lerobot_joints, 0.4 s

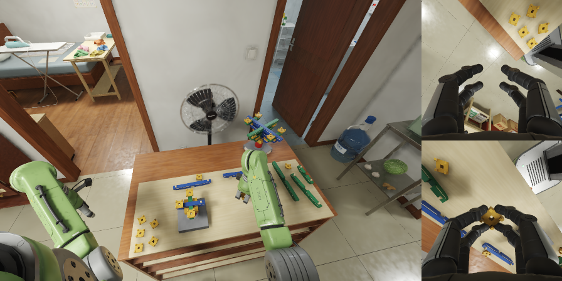R joints -11 -14 65 52 133 130 -8, 495 -117 965, 1 0 -100, -89 46 -1, 10, tips 19 -14 146, 18 13 146, -18 11 146, -18 -11 146. L joints 51 -23 81 56 63 -151 69, 328 499 1045, 0 0 -100, -55 -84 0, 31, tips 18 24 146, 18 -23 146, -18 -24 147, -18 24 146. Torso joints 833. Base. Head 5 45. Camera 114 8 1683, 71 6 -70, 8 -100 0
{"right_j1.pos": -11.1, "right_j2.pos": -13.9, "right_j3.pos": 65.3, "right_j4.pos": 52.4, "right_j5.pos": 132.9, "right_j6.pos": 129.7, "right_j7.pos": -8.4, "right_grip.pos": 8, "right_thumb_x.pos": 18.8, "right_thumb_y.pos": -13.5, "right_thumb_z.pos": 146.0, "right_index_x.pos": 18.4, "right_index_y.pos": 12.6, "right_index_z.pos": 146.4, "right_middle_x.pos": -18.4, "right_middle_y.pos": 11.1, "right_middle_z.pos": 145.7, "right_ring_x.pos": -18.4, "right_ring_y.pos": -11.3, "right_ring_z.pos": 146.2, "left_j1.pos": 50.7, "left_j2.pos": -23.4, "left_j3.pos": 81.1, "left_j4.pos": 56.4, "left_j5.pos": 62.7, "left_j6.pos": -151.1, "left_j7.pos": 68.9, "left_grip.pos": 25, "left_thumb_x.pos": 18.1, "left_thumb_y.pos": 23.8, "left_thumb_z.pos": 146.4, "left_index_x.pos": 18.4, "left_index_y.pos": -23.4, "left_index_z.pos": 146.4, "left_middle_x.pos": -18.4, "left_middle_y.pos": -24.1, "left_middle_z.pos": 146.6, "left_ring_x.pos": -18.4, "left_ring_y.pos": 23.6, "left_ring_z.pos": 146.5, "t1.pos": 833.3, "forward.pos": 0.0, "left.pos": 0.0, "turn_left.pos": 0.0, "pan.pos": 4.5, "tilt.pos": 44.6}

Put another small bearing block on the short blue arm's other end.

{"right_j1.pos": -23.9, "right_j2.pos": -10.4, "right_j3.pos": 66.7, "right_j4.pos": 51.6, "right_j5.pos": 128.1, "right_j6.pos": 137.6, "right_j7.pos": 1.3, "right_grip.pos": 0, "right_thumb_x.pos": 18.9, "right_thumb_y.pos": -7.9, "right_thumb_z.pos": 143.5, "right_index_x.pos": 18.4, "right_index_y.pos": 3.4, "right_index_z.pos": 143.1, "right_middle_x.pos": -18.4, "right_middle_y.pos": 3.8, "right_middle_z.pos": 143.0, "right_ring_x.pos": -18.4, "right_ring_y.pos": -1.3, "right_ring_z.pos": 142.1, "left_j1.pos": 50.7, "left_j2.pos": -23.4, "left_j3.pos": 81.1, "left_j4.pos": 56.4, "left_j5.pos": 62.7, "left_j6.pos": -151.1, "left_j7.pos": 68.8, "left_grip.pos": 25, "left_thumb_x.pos": 18.1, "left_thumb_y.pos": 23.8, "left_thumb_z.pos": 146.5, "left_index_x.pos": 18.4, "left_index_y.pos": -23.5, "left_index_z.pos": 146.3, "left_middle_x.pos": -18.4, "left_middle_y.pos": -24.2, "left_middle_z.pos": 146.5, "left_ring_x.pos": -18.4, "left_ring_y.pos": 23.3, "left_ring_z.pos": 146.4, "t1.pos": 833.2, "forward.pos": -0.1, "left.pos": -0.2, "turn_left.pos": 0.0, "pan.pos": 4.5, "tilt.pos": 44.6}
